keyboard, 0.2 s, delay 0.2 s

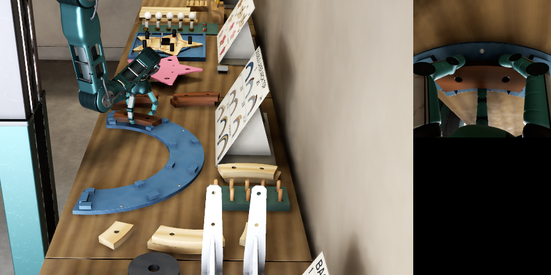R -229 908 1966, -1 100 -1, 66 0 -75, 68, tips 0 -41 152, 35 20 152, -39 23 152. Base. Camera 1788, 1 45 89, 100 -2 0

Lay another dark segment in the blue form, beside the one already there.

> a1 r22 w2 z26 thumb 0 -7 1 index 6 3 1 middle -4 3 0
